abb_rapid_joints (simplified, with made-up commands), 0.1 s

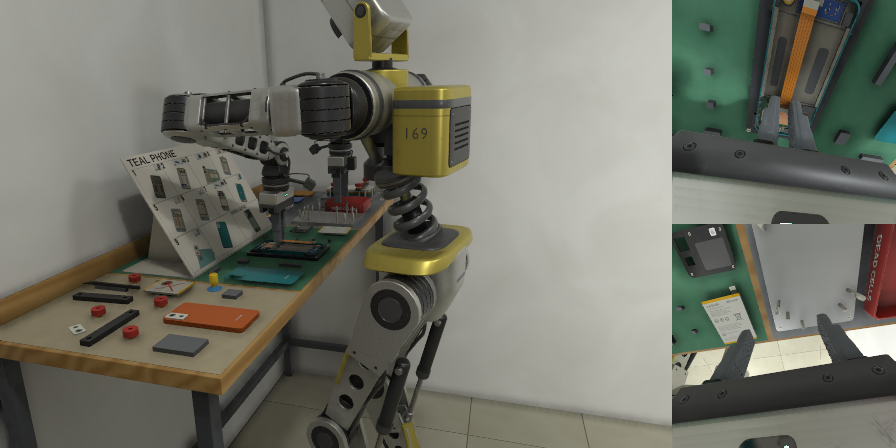R joints 54 79 -67 131 -103 85 36, 309 -297 90, 0 0 -100, 26 -96 0, 75. L joints 88 8 -111 102 -97 70 -72, 338 -23 39, 0 0 -100, -21 98 0, 12. Torso joints 434. Base. Camera -411 991 410, 48 -84 -27, -87 -49 -3
T_ROB_R: MoveAbsJ [53.7,78.9,-66.9,131.3,-103.4,84.6,36.4], v10, fine, tool0;
T_ROB_R: g_MoveTo 75.5;
T_ROB_L: MoveAbsJ [88.2,8.1,-111.2,102.5,-96.5,69.7,-71.9], v10, fine, tool0;
T_ROB_L: g_MoveTo 11.7;
Set_torso [433.5];
Set_base [0.0,0.0,0.0];

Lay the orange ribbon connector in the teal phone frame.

T_ROB_L: MoveAbsJ [87.0,7.7,-112.0,101.3,-97.5,68.9,-72.2], v80, fine, tool0;
T_ROB_L: g_MoveTo 9.7;
Set_base [-0.2,0.1,0.0];
